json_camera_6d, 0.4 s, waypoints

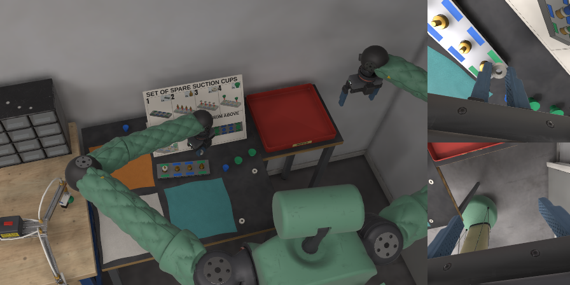R 521 -157 1747, -4 57 82, 96 -20 18, 110. L -53 35 1987, -3 56 83, 71 -57 42, 21. Base. Camera 2602, 4 -57 -82
{"right": {"position": [0.521, -0.157, 1.747], "rotation": [-0.262, -0.800, 0.540, 0.964, -0.195, 0.179], "gripper": 0.110}, "left": {"position": [-0.053, 0.035, 1.987], "rotation": [-0.708, -0.599, 0.374, 0.705, -0.574, 0.415], "gripper": 0.021}, "base": [0.000, 0.000, 0.000]}

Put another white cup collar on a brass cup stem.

{"right": {"position": [0.521, -0.157, 1.748], "rotation": [-0.262, -0.799, 0.541, 0.964, -0.195, 0.179], "gripper": 0.110}, "left": {"position": [-0.131, 0.065, 1.964], "rotation": [-0.836, -0.469, 0.287, 0.548, -0.681, 0.485], "gripper": 0.000}, "base": [0.000, 0.000, 0.000]}
